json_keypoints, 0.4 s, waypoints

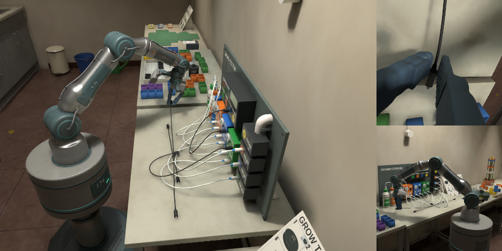R 314 533 71, -25 -8 -97, -93 -27 26, 11. Base. Camera 821 -759 849, -24 79 -56, 96 30 1
{"arm": {"points": [343.9, 542.7, 186.8, 328.8, 536.9, 66.9, 299.7, 528.5, 75.1]}, "base": [0.0, 0.0, 0.000]}

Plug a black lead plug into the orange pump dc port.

{"arm": {"points": [271.5, 561.2, 319.7, 267.5, 562.3, 199.4, 247.3, 562.2, 201.8]}, "base": [0.2, 0.0, 0.000]}
